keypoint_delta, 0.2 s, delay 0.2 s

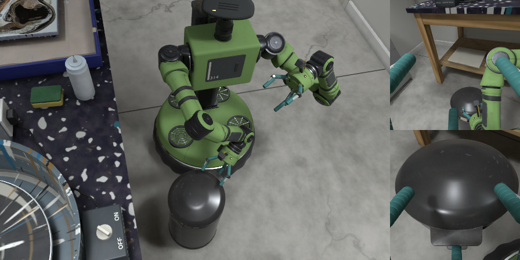R 155 1385 657, -54 60 -60, -84 -41 35, 102. L 318 925 724, -75 18 -63, -65 -36 67, 102. Camera 1825, 5 84 54, 100 -6 0

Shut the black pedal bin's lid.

R502548505506500499504501494 L500500500
